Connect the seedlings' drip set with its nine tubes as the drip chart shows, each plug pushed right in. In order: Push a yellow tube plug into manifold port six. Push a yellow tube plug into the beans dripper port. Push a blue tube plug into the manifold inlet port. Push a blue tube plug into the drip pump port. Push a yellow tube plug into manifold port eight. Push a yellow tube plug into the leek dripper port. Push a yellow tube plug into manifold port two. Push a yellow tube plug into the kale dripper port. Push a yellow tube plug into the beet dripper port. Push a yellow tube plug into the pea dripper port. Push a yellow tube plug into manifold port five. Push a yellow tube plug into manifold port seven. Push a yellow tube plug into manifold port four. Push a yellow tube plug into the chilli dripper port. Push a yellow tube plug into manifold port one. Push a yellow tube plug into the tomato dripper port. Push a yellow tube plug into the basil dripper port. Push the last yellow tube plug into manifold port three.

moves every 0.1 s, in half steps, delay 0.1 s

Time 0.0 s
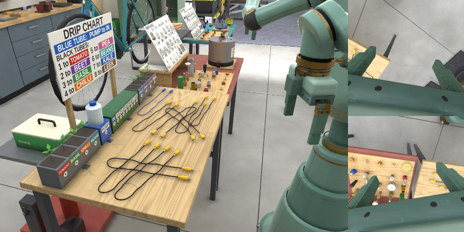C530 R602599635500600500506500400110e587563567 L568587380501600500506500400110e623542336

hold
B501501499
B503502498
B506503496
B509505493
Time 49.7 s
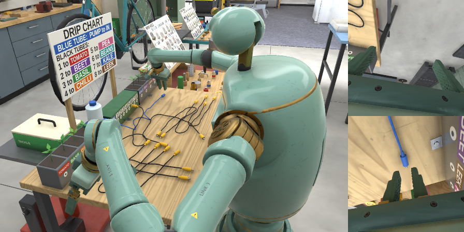C530 R482663611514595527412500547021e542607569 L437636382460591513468500405110e494604314

R501542498e495510496
R501542498
R502528501
R502514501
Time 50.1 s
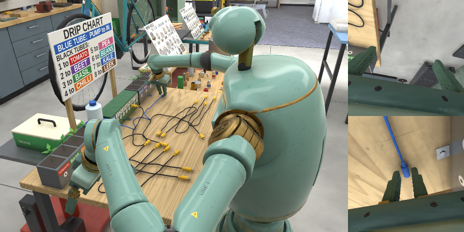C530 R482672611514595527412500547021e541610568 L437636382460591513468500405110e494604314

R500504500
R501502498500502500479
hold
R500502500500500500500
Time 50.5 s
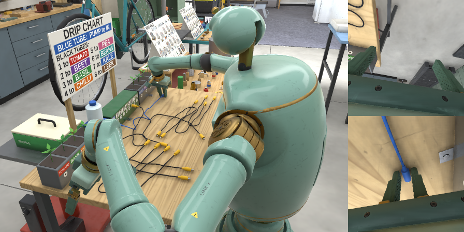C530 R483674611515595527412500547012e541611568 L437636382460591514468500405110e494604314

hold
R500500500
R500490500
R501476498
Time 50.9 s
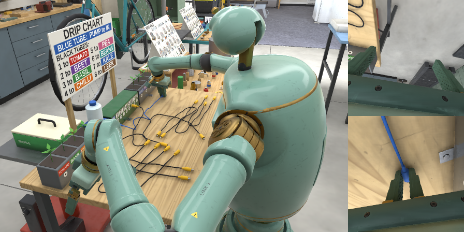C530 R482674611515595527412500547013e541611568 L437636382460591513468500405110e494604314

R499448493500496500500
R494426483500492500500
R482430454500480500500
R470448425500468500500
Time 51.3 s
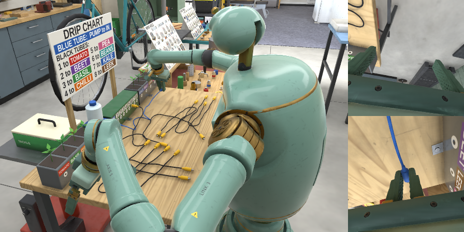C530 R481662608513595528410499543013e543607569 L437636382460591513468500405110e494604314

R459472404498458499500
R454490390498452499500
R453500383499448497500
R453502383498448499500
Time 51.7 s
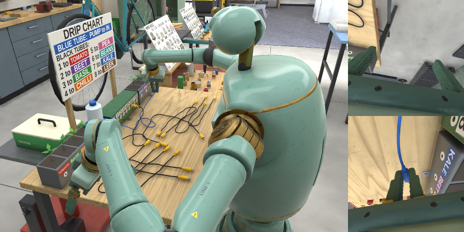C530 R472657586503595531401500511013e544605570 L437636382460591513468500405110e494604314

R453500383498448499500
R453498383498448499500
R453500383500448500500
R453500383499448502500
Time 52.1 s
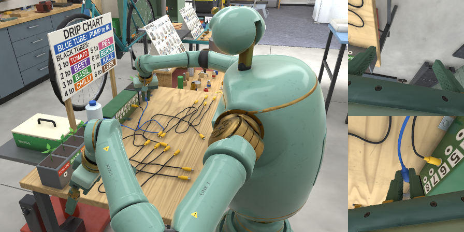C530 R461657561492595530404501471013e537606567 L437636382460591513468500405110e494604315

R453500383497450501500
R454500386498450499500
R454500386500448500500
R454500384500448500500
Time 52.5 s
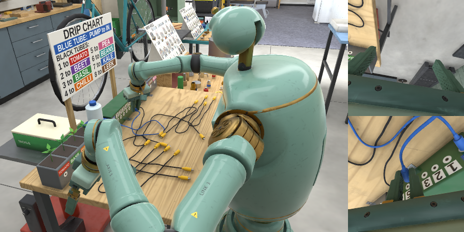C530 R451657535481595524423501437013e525609560 L437636382460591513468500405110e494604315

R454498386497450501500
R455498389497450501500
R456502396499452502500
R461510411499460502500
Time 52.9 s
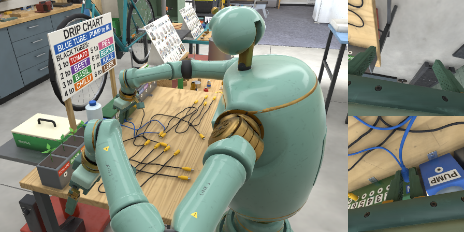C530 R440657510474596514453500412013e513611548 L437636382460591513468500405110e494604315

R468526441499474502500
R476538473499486502500
R485532494
R495520502
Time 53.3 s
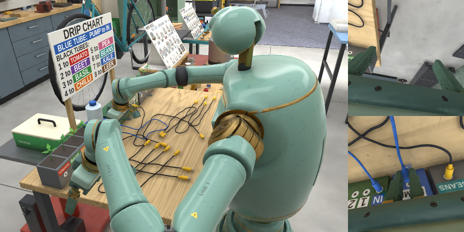C530 R434663499472596509469500405013e507616538 L437636382460591513468500405110e494604315

R498510504500500500500
hold
hold
hold
R499498502
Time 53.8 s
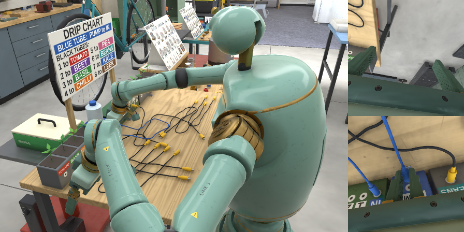C530 R433666499472595509470500405013e507617537 L437636382460591513468500405110e494604314

R497496503
R492496503
R488498504502498501500
R488498504
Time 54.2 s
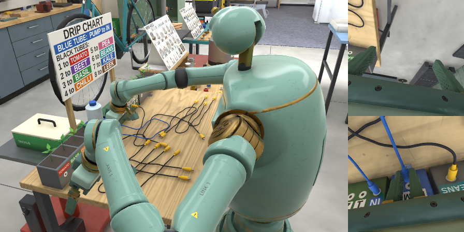C530 R432665500472596509470500405013e507617537 L437636382460591513468500405110e494604314

R487498505499500502500
R484498507
R482500508
R482500508
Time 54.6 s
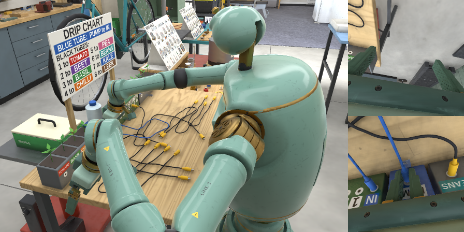C530 R429665501472595509470500405013e506617535 L438636382460591513468500405110e494604314

R484502507
hold
hold
R495502502
R497502501
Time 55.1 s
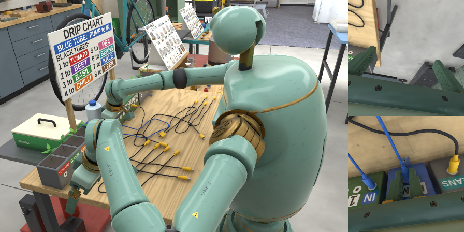C530 R427665501472596509470500405013e505617534 L438636382460591514468500405110e494604315

R502502501
R504500500
hold
hold
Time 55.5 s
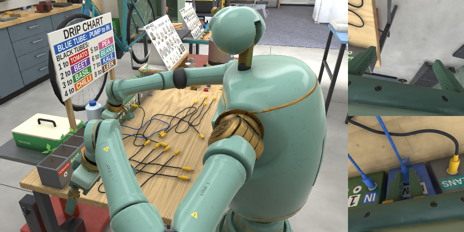C530 R427665501471595509470500405013e505617535 L437637382460591513468500405110e494604314

hold
R503500499501500498510
R503500499501500498508
R503500499500500500500
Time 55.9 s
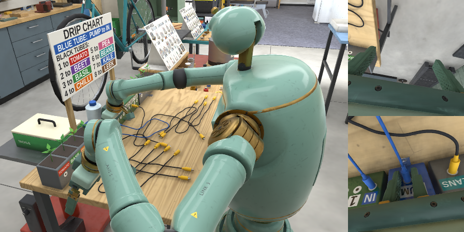C530 R428665501471595509470500405022e505617535 L437636382460591513468500405110e494604314

hold
R502494501
R504482500
R509466499
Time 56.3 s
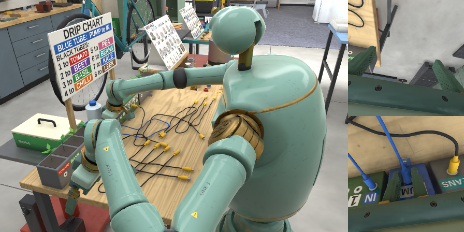C530 R428664501471595509470500405021e505617535 L437636382460591513468500405110e494604314

R516450502500502500500
R534452516500510500509
R554470537499520497500
R572490557499528497500
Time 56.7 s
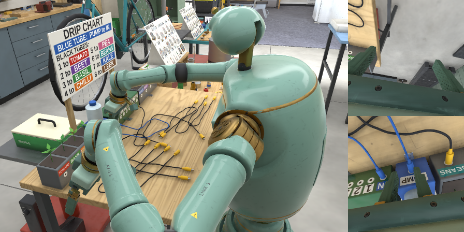C530 R434655503471595511465500406030e507612539 L437636382460591514468500405110e494604314

R586500570499532497500
R595502575500536496500
R598502577500538496500
R598504577499538497500
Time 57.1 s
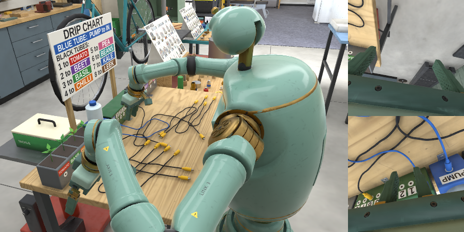C530 R452655519476596517443500418030e519609554 L437636382460591514468500405110e494604314

R598504577497538497500
R598504577498538495500
R596504578500538496500
R596504578499538497500
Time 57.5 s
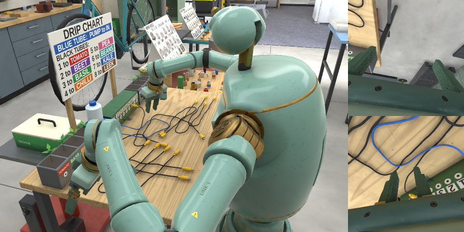C530 R473655535482596521422499437030e538606567 L437636382460591514468500405110e494604314

R598502577497538497500
R598502577497538497500
R598502577499538497500
R598504577499538497500
